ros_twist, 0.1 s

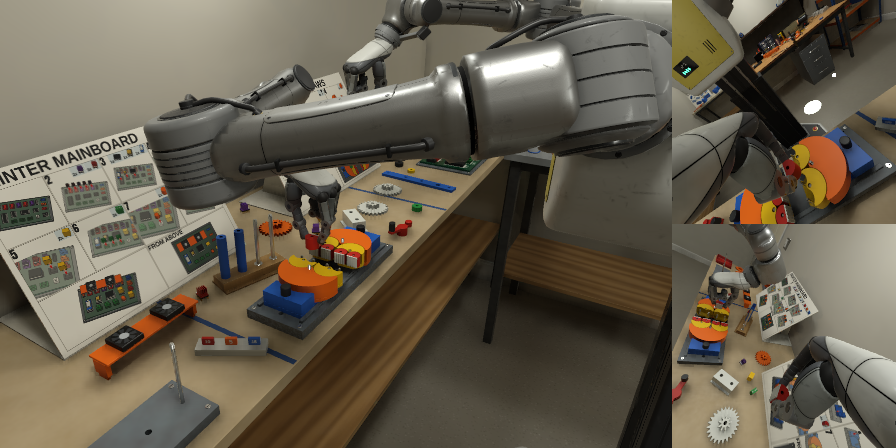R 594 -269 253, 0 0 -100, 58 82 0, 11, tips 15 31 134, 17 68 135, 7 49 68, -11 46 61. L 496 91 112, -2 0 -100, 100 0 -2, 10, tips 15 -32 134, 16 -68 135, 7 -49 69, -11 -46 61. Base. Camera 44 745 533, 47 -76 -45, -85 -52 0

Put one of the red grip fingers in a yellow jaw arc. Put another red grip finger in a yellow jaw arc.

right_twist: {linear: {x: 0.000, y: 0.000, z: 0.000}, angular: {x: 0.00, y: 0.00, z: 0.00}}
right_gripper: {position: 0.000}
right_thumb: {thumb_x: 0.000, thumb_y: 0.000, thumb_z: 0.000}
right_index: {index_x: 0.000, index_y: 0.000, index_z: 0.000}
right_middle: {middle_x: 0.000, middle_y: 0.000, middle_z: 0.000}
right_ring: {ring_x: 0.000, ring_y: 0.000, ring_z: 0.000}
left_twist: {linear: {x: 0.003, y: -0.004, z: -0.042}, angular: {x: 0.00, y: 0.00, z: 0.00}}
left_gripper: {position: 0.000}
left_thumb: {thumb_x: 0.000, thumb_y: 0.000, thumb_z: 0.000}
left_index: {index_x: 0.000, index_y: 0.000, index_z: 0.000}
left_middle: {middle_x: 0.000, middle_y: 0.000, middle_z: 0.000}
left_ring: {ring_x: 0.000, ring_y: 0.000, ring_z: 0.000}
cmd_vel: {linear: {x: 0.000, y: 0.000}, angular: {z: 0.00}}
